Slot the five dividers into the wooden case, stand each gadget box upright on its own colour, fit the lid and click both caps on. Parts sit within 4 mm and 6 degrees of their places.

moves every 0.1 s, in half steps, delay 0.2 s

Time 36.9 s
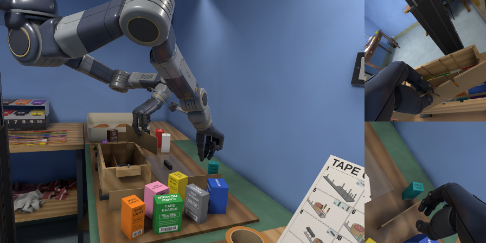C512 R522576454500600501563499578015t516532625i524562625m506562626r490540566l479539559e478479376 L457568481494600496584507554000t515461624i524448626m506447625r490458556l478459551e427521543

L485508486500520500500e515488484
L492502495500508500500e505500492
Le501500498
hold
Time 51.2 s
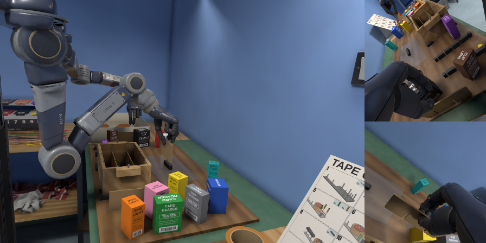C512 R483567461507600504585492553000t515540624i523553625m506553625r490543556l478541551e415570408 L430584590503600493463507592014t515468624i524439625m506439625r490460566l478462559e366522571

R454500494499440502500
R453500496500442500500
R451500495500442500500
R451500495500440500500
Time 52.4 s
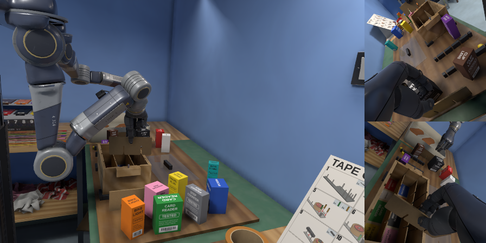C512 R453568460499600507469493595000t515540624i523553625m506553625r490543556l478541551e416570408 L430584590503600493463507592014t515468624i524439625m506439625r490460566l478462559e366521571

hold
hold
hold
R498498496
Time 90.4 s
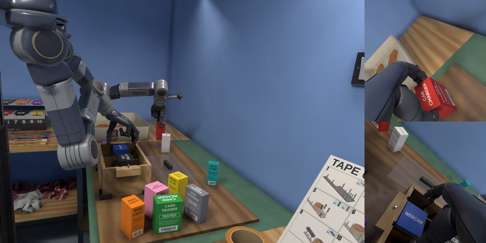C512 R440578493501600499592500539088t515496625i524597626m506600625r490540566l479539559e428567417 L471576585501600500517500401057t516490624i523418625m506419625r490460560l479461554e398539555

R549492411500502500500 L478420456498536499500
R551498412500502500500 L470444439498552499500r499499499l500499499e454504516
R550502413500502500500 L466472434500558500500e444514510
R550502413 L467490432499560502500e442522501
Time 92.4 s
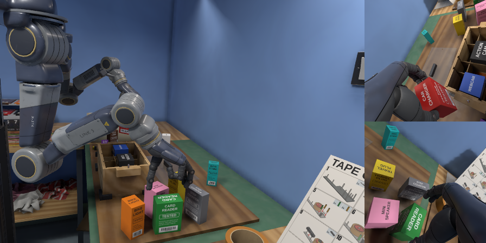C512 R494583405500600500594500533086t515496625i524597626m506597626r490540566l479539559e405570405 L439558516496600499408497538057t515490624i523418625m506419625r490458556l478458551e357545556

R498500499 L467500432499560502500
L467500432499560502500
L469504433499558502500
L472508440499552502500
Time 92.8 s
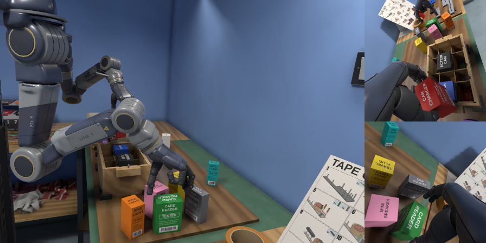C512 R494584405500600500594500533086t515496625i524597626m506597626r490540566l479539559e405570405 L432558501495600501435496576057t515490624i523418625m506419625r490458556l478458551e364544558

L478516456500538500500
L485522472500522500500
L491514487500510500500
hold
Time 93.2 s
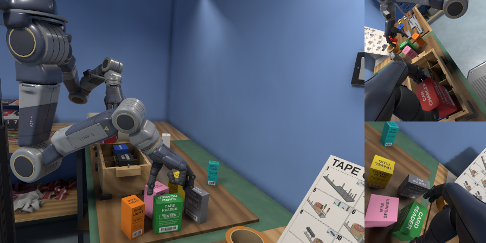C512 R494584405500600500594500533086t515496625i524597626m506597626r490540566l479539559e405570405 L427562491494600502461496592057t515490624i523418625m506419625r490458556l478458551e370544558

hold
hold
hold
L498500499
hold
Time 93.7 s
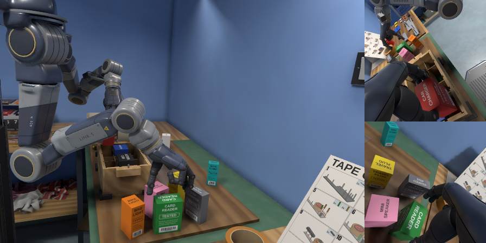C512 R494584405500600500594500533086t515496625i524597626m506597626r490540566l479539559e405570405 L427562491495600502462496592057t515490624i523418625m506419625r490458556l478458551e370544558

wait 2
R498480499
R498460499
R498446499
R498438499
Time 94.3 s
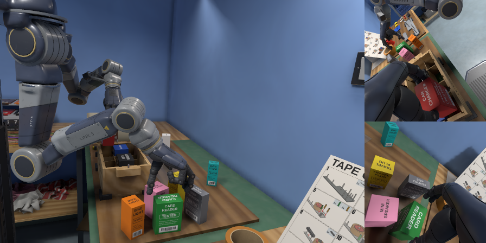C512 R494579405500600500594500533086t515496625i524597626m506597626r490540566l479539559e408570404 L427562491495600502462496592057t515490624i523418625m506419625r490458556l478458551e370544558

R498446499
R498464499
R498482499
hold
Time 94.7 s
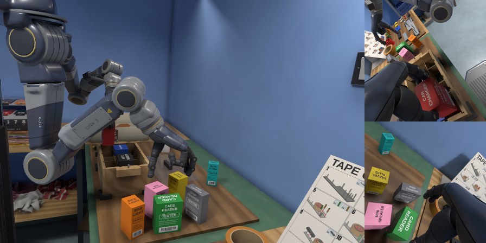C512 R494569405500600500594500533086t515496625i524597626m506597626r490540566l479539559e417570403 L427562491495600502462496592057t515490624i523418625m506419625r490458556l478458551e370544558

R498498499
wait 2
R500498500501500498500
R505492503502500497500
R514482509503500492500
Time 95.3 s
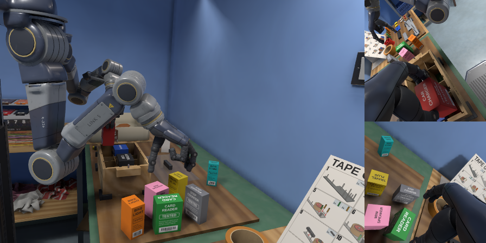C512 R494567405500600500594500533086t515496625i524597626m506597626r490540566l479539559e417570403 L427562491495600502462496592057t515490624i523418625m506419625r490458556l478458551e370544558

R520472513502498489500e517496487
R527462517504498486500e523496482
R530454519506498483500e528496482
R532448525507496481500e533494478
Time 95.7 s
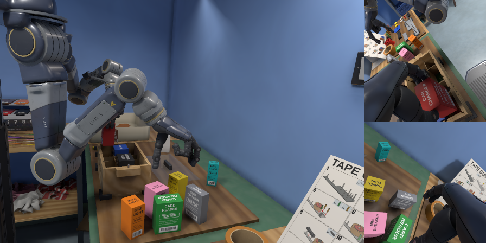C512 R499562408508600502594492534086t515496625i524597626m506597626r490540566l479539559e421570401 L427562491495600502462496592057t515490624i523418625m506419625r490458556l478458551e370544558

R532442528506496480500e536490473
R533436530504494479500e537486467
R528436530504492479500e539484461
R523440531506492480500e537482452
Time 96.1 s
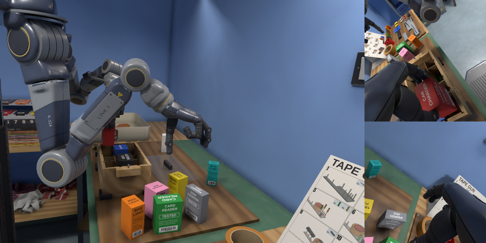C512 R508549415523597507590476536086t515496625i524597626m506597626r490540566l479539559e429567395 L427562491495600502462496592057t515490624i523418625m506419625r490458556l478458551e369544558

R517444532505490482500e534478446
R510452532501490484500e531472439
R503464528499490487500e526468433
R501478522498492492500e519464429
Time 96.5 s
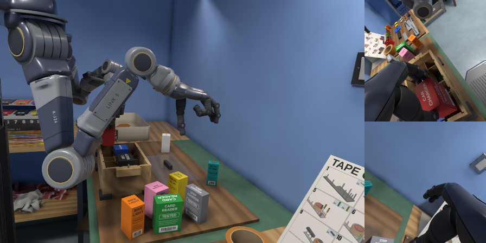C512 R512538421534593510584465541086t515496625i524597626m506597626r490540566l479539559e437562383 L427562491495600502462496592057t515490624i523418625m506419625r490458556l478458551e370544558

R499492513497494498500e512458425
R495508504496496502500e501454423
R492522495497500505500e490454423
R485536486496502510500e482450424
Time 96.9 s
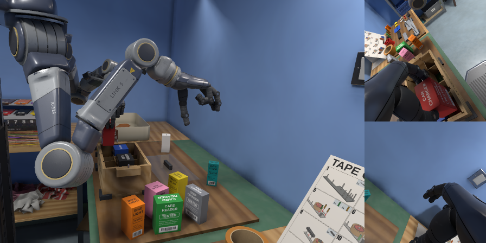C512 R513534425537592510580463547086t515496625i524597626m506597626r490540566l479539559e440553366 L427562491495600502462496592057t515490624i523418625m506419625r490458556l478458551e370544558

R480548480493502515500e477448428
R477556473494504517500e472448435
R474560467497508519500e468448442
R469560464498510522500e467450448
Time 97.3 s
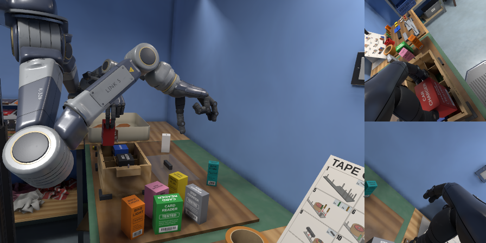C512 R509545421528596504585473546086t515496625i524597626m506597626r490540566l479539559e434542350 L427562491495600502462496592057t515490624i523418625m506419625r490458556l478458551e370544558

R465558461496510521500e466452457
R465554461497510519500e466456464
R466550464498510518500e469462471
R468542465499510516500e472468477
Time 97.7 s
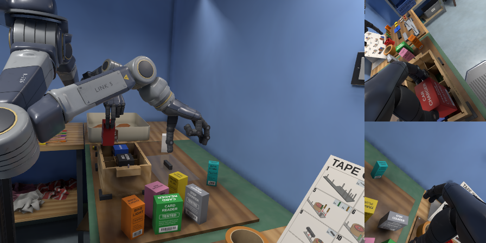C512 R501559412512599501591488540086t515496625i524597626m506597626r490540566l479539559e426532340 L427562491495600502462496592057t515490624i523418625m506419625r490458556l478458551e369544558

R472532473500510514500e478474482
R477524481500508512500e486480489
R485514486498504506500e493486493
R493506493
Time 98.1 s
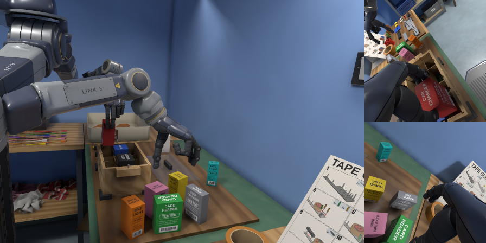C512 R495567406501600500594499533086t515496625i524597626m506597626r490540566l479539559e420526336 L427562490495600502462496592057t515490624i523418625m506419625r490458556l478458551e370544558

hold
R497498501500500500500 Lt499488500r500499499
hold
hold
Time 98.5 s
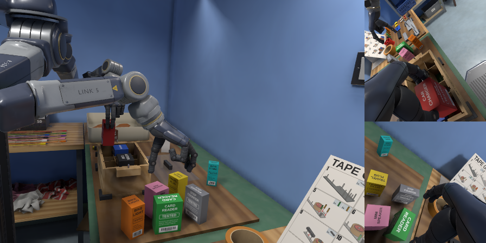C512 R494568405500600500595500532086t515496625i524597626m506597626r490540566l479539559e420525335 L427562491495600502462496592057t515490624i523418625m506419625r490458556l478458551e370544558

hold
hold
R498498503 Lt501487499i500505500m500506499
hold
hold
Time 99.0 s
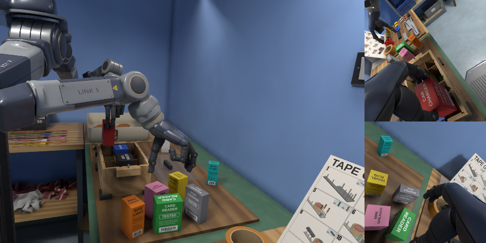C512 R494568405500600500595500532086t515496625i524597626m506597626r490540566l479539559e420526335 L427562491495600502462496592057t514491625i523419625m506419625r490457556l478458551e370544558

hold
L497508501499500502500
L498518499500500504500e494500501
L498526499
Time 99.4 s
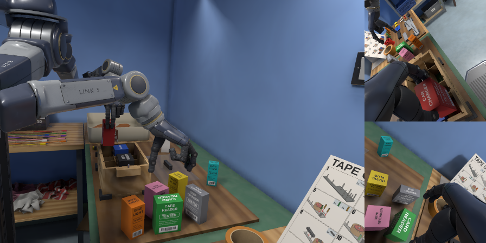C512 R494568405500600500595500532086t515496625i524597626m506597626r490540566l479539559e420526336 L427563491494600502462496592057t515490625i524418626m506418625r490457556l478458551e369545557

L497534501
L492534502
L488530504
L491528504
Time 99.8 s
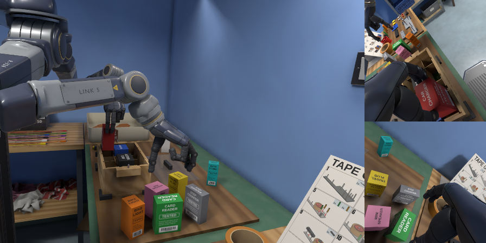C512 R494568405500600500595500532086t515496625i524597626m506597626r490540566l479539559e420525336 L427569490492600502462495592057t515490625i524418626m506418625r490457556l478458551e365546556

L494530501t502487499
L495536504498498496500
L493542503496498491500
L493540503496500491500
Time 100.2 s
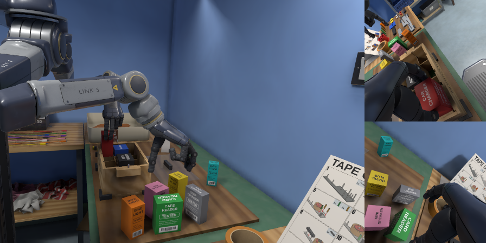C512 R494568405500600500595500532086t515496625i524597626m506597626r490540566l479539559e420525336 L426578491494600501461496592057t515490625i524418626m506418625r490457556l478458551e358548553

L494532501
L496518500
L497506501
hold
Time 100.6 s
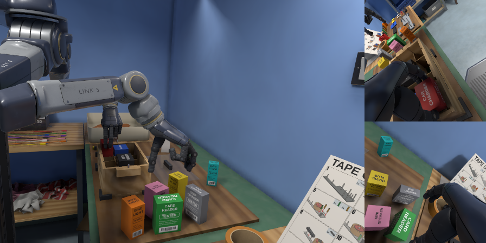C512 R494568405500600500595500532086t515496625i524597626m506597626r490540566l479539559e420525336 L425585491498600500461499592057t516490625i524418626m506418625r490457556l478458551e352548551

hold
R496512500 L497500501t500491499i499505499m500505499
R496526500 L497500501498500499500t500497500i500502500m500502500
R497548501 L497498501t500501500i500499500m500499500
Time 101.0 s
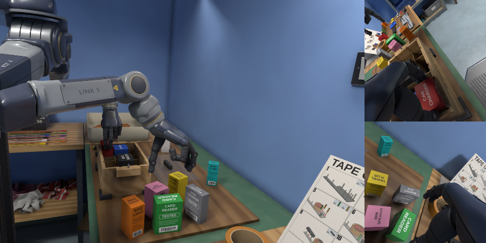C512 R494568405500600500595500532086t515496625i524597626m506597626r490540566l479539559e419526336 L425585491498600500461499592057t516490625i524418626m506418625r490457556l478458551e352548551

R497562501500500500500e486524510 L497494501t500502500i500498500m500498500
R497556501e496506502 L496480502500504500500t500503500i500497500m500497500
R497540501e505490496 L497468505500510500500t500504500i500496500m500496500
R497520501e505490496 L493476515501528498500i500495500m500495500r500502504l501502502
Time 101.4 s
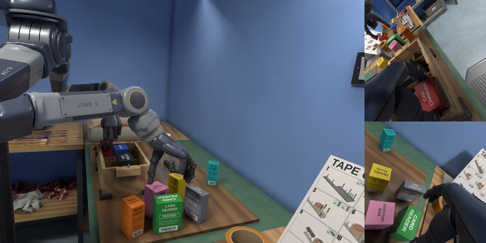C512 R494581405500600500595500532086t515496625i524597626m506597626r490540566l479539559e417530337 L425583492498600500462500593062t516493624i524416626m507416625r490457556l478458551e352548552

R498506499 L489492524501546498500m500496500l500501503
L486500529500556500500r500502507l500502506
L486500529498558499500
L486500529498556499500r500500504l500500502
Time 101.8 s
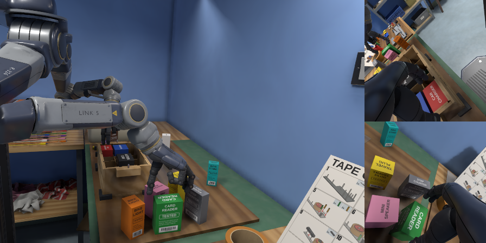C512 R494584405500600500595500532086t515496625i524597626m506597626r490540566l479539559e418529337 L424580496499600501487499599069t516496625i524411626m507411625r490459559l478460553e359543557

L486500529500556500500r500500502l501500502
L486500529500558500500r500500502
L486502529500558500500r500500502l501501502
L486502529501556498500
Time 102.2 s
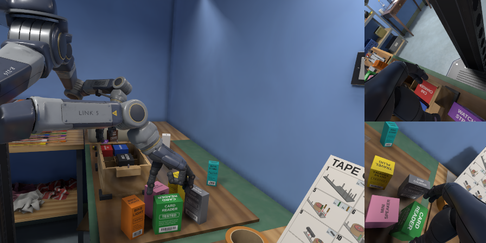C512 R494584405500600500595500532086t515496625i524597626m506597626r490540566l479539559e418529337 L420580503499600500536500593070t515496624i524411626m507411625r490460565l479461558e368538562

L486500529501558498500l500500501e546456524
L486500529500558500500e552438530
L486502529500556500500e551432528
L486504529500556500500e545442519
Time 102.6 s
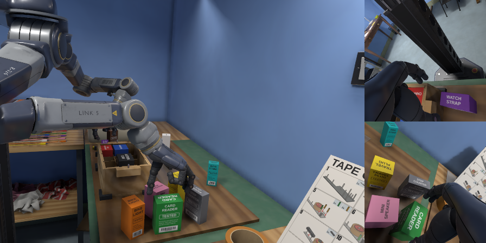C512 R494584405500600500595500532086t515496625i524597626m506597626r490540566l479539559e418528337 L418580509500600500569500572070t515496624i524411626m507411625r490460566l479461559e378529567

L487506527500552500500e544444513
L490514520500540500500e533462507
L493518512500526500500e519488500
L496512507500512500500
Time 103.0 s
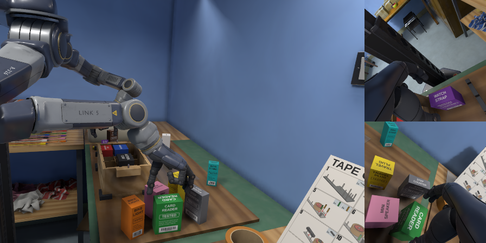C512 R494584405500600500595500532086t515496625i524597626m506597626r490540566l479539559e418529337 L416581515500600500592500539070t515496624i524411626m507411625r490460566l479461560e387517571

hold
hold
hold
R500518500e508496498 Lt500492500i500508500m500508500
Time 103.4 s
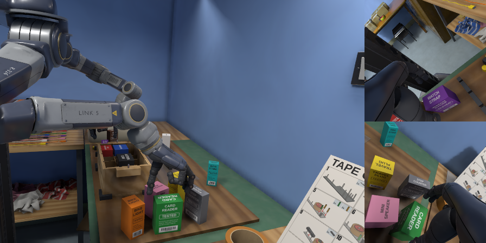C512 R494584405500600500595500532086t515496625i524597626m506597626r490540566l479539559e418528337 L415584516500600500595500531070t515496624i524411626m507411625r490460566l479461560e388517570

R500538500e515490498 Lt500488500i500511500m500512500
R498544499e515490498 Lt499489500i500511500m500512500
R497538501500502500500e515492498 Lt499497500i500505500m500505500
R497522501e512496500 Lt500497500i500503500m500503500
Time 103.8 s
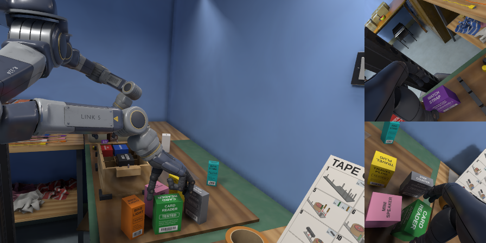C512 R494590405500600500595500532086t515496625i524597626m506597626r490540566l479539559e420527336 L415584516500600500595500531049t515486625i524421626m507422626r490460566l479461560e388517570

Lt500497500
Lt500501500m500501500
Lt500496499i500503499m500503499r500500499l500500499
Rt500503500i500497500m500497500 Lt500498500i500501500m500500499r500501500l501500500
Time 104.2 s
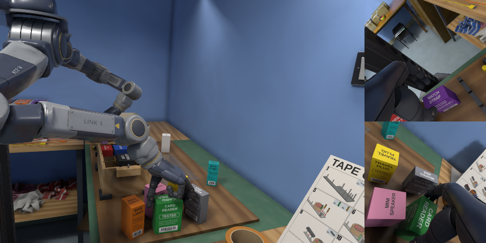C512 R494593405500600500595500531086t515496625i524597626m506597626r490540566l479539559e421526336 L415584516500600500595500531044t515484625i524424626m507425625r490460566l479461560e388517570

Rt500504500i500496500m500496500 Lm500499500r500501500
Rt500504500i500496500m500496500 Lr500500501l500500501
Rt500503500i500496500m500496500
Rt500504500i500496500m500496500
Ri500496500m500496500
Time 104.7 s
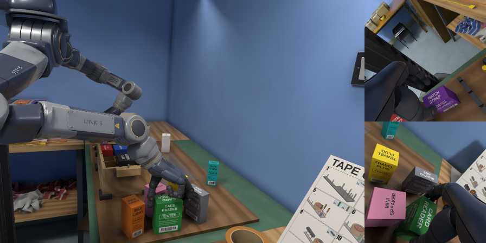C512 R494593405500600500595500531078t515500625i524593626m506593626r490540566l479539559e421526336 L415584516500600500595500531042t515482625i524425626m507425625r490460566l479461560e388517570

Rt500503500i500496500m500495500
Rt500499500i500501500m500500499
Rt500504500i500499500m500499499r500500499
Rt500510500i500497500m500497499r500500497l500500498
R498494499t501511500i499495500m500494500
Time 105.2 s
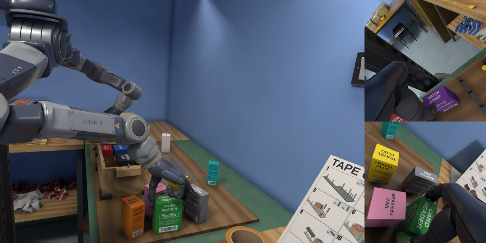C512 R494593405500600500595500531072t515503625i524590626m506590625r490540566l479539559e421526336 L415584516500600500595500531042t515482625i524425626m507424625r490460567l478461560e388517570

R498472499r500500497l501500497
R497446501t501511500i499493500m500492500r500500497
R497420501t500511500i500493500l501501498
R496402502500498500500r500500497l500500498
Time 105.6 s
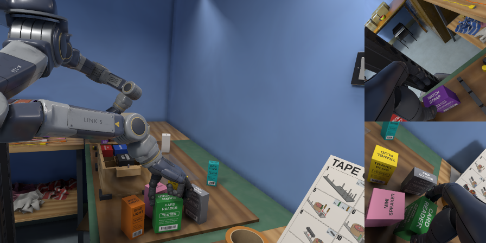C512 R494588405500600500595500531069t515505625i523589625m506589625r490540562l479539556e422523335 L415584516500600500595500531042t515482625i524425626m507424625r490460567l478461560e388517570

R491398511500492500500l500500498
R483402520500484500500m500494499r500500497l500500498e519428486
R465420540501468498500e514432490
R451442559502454497500r499501498l500501498e514448497
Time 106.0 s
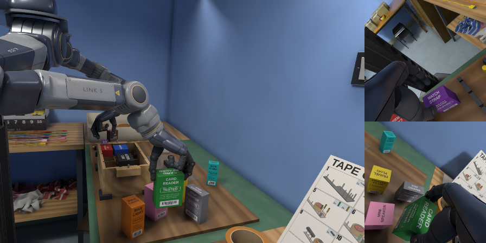C512 R493568407500600500594500535069t515504625i524588625m506588625r491540559l479540554e425509331 L415584516500600500595500531042t515482625i524425626m507424625r490460567l478461560e388518570

R443466571504446498500e519468500
R441486574506442499500e527482505
R440496573506442499500r500502499l500501499e535486508
R438498572506442499500e543490511
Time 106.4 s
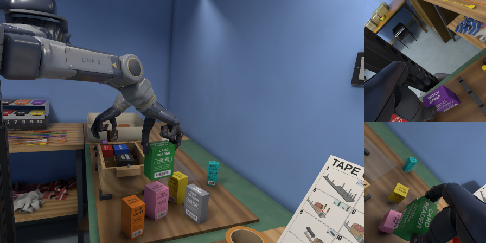C512 R482558420501600502575498566069t515504625i524588625m506588625r490541557l479541552e429501331 L415584516500600500595500531042t515482625i524425626m507424625r490460567l478461560e388518570

R435498573506442499500e551502516
R431500572506442499500e561510524
R427502570506442502500e568512531
R427502567506442502500e574510540
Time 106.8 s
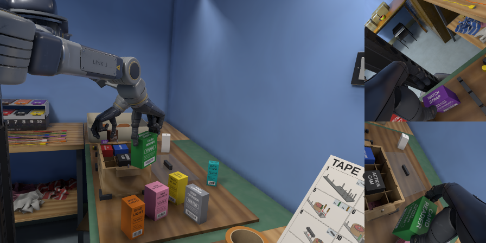C512 R469557437501600506538494592069t515504625i524588625m506588625r490542556l478542551e441500335 L415584516500600500595500531042t515482625i524425626m507424625r490460567l478461560e388517570

R425500566506442502500
R422500564506444502500
R425506559503448502500
R434510553503454502500
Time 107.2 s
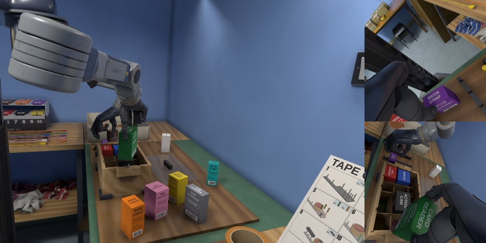C512 R452558452496599509494490599069t515504625i524588625m506588625r490542556l478542551e458504346 L415584516500600500595500531042t515482625i524425626m507424625r490460567l478461560e388518570

R452516538503466502500
R470520521502480501500e527516536
R486514508502492501500t499512500
hold
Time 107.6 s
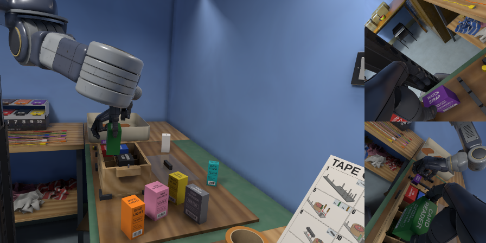C512 R440561462492599509464488593069t515504625i524588625m506588625r490542556l478542551e469509359 L415584517500600500595500531042t515482625i524425626m507424625r490460567l478461560e388518570

hold
R498498499
L498502499
R497506501499500497500 L497518501
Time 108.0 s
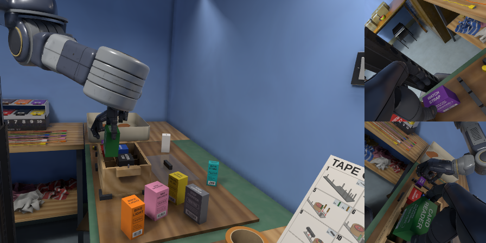C512 R439562463491599510462488592069t514504624i524588625m506588625r490542556l478542551e469510359 L415584516500600500595500531042t515482625i524425626m507424625r490460567l478461560e388518570

R497514501 L497536501
R497526501 L497540501
R498534499 L498534499
R494534498 L498520499
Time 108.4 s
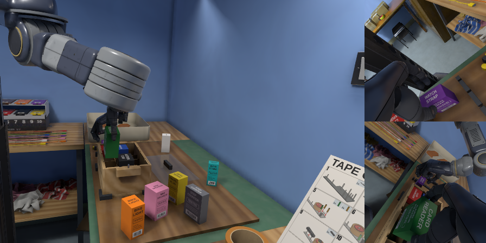C512 R439565463492599509462488592069t514504624i524588625m506588625r490542556l478542551e469511360 L415589517500600500595500531042t515482625i524425626m507424625r490460567l478461560e387521569

R491530499
R491524499
R495518497
R500512496e500498500
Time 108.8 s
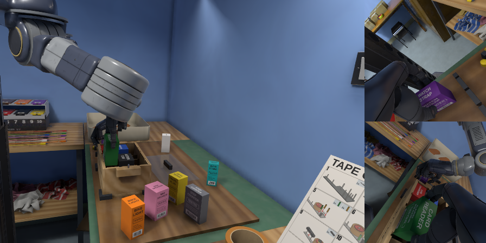C512 R438572463492599509462488592069t514504624i524588625m506588625r490542556l478542551e468515360 L415593517500600500595500531042t515482625i524425626m507424625r490460567l478461560e387522569

R500508496498502499500
R497510501496502495500t501512500
R494514506493500493500
R492524509491500492500
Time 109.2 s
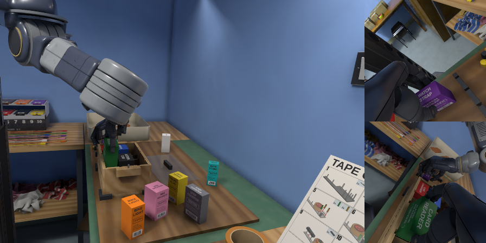C512 R438576463494599508463490592069t514504624i524588625m506588625r490542556l478542551e469515361 L415593517500600500595500531042t515482625i524425626m507424625r490460567l478461560e387522569

R491534511489500491500
R490544508491500492500
R493550503494500494500
R497544501
